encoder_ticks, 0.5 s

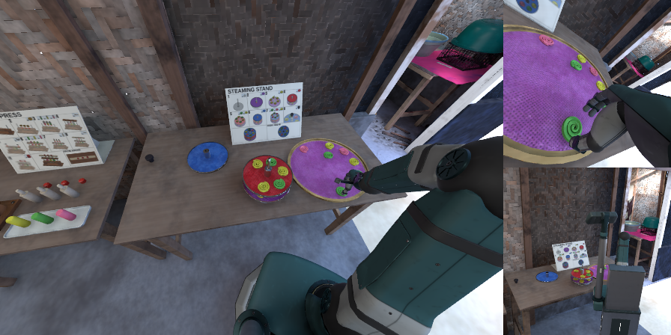R joints 5 22 129 -8 0, 538 -24 49, 0 0 -100, 100 -8 0, 53, tips 15 12 124, 21 81 126, 4 81 125. Torso joints 565. Base. Head 24 53. Camera 8 203 709, 55 25 -80, 41 -91 0
2101,2296,3519,1956,2044,53,15,12,124,21,81,126,4,81,125,565,0,0,2048,2323,2649

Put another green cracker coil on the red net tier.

2102,2343,3514,1914,2046,64,15,7,124,21,87,126,4,86,125,565,0,0,2048,2323,2648
